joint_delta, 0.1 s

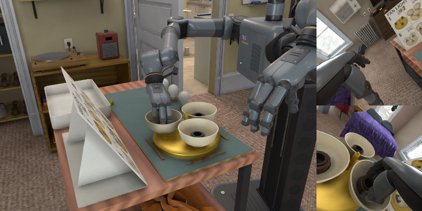R joints 91 28 -83 89 108 -43 -22, 515 181 77, 0 5 -100, -5 100 5, 44, tips 16 17 124, 26 78 125, 6 77 125, -13 41 61. L joints -23 67 64 121 75 -101 21, 351 571 278, 0 0 -100, -94 -35 0, 96, tips 17 13 122, 29 -106 123, 6 -107 125, -18 -107 121. Torso joints 574. Camera 630 1012 518, -11 -90 -41, -99 13 -3

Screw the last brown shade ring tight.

R577533380593328630847485t501520497i499489499m500490498r500500498 L500501499500500500501500
